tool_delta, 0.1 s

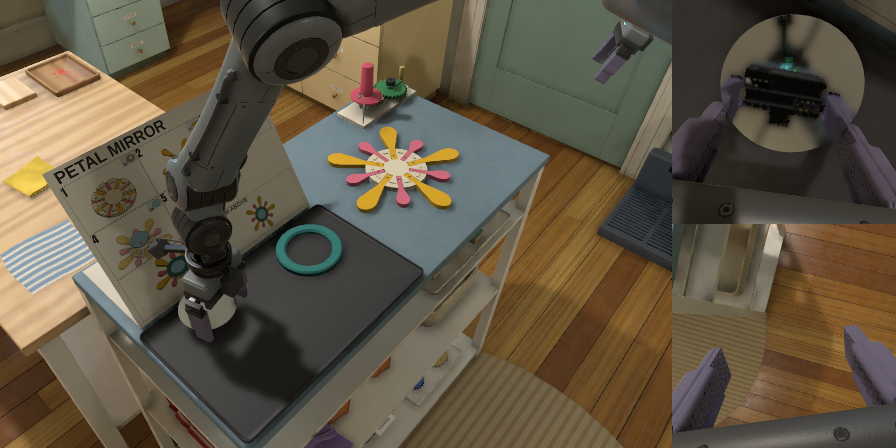R 641 677 1213, -36 93 8, 30 3 95, 94. L -190 773 563, 0 100 0, 45 0 89, 91. Base. Camera 813, 0 71 71, 100 0 0

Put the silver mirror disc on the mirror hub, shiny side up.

R500500500 L493526490500500498494 B500500500
